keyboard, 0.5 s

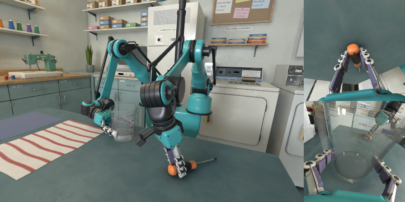R -109 302 672, 85 22 -48, -50 0 -87, 110. L 90 321 442, 31 94 15, -44 0 90, 32. Camera 344, 1 24 97, 100 -3 0

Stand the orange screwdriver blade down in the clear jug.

R> x4 L> d6 r57 w17 x32
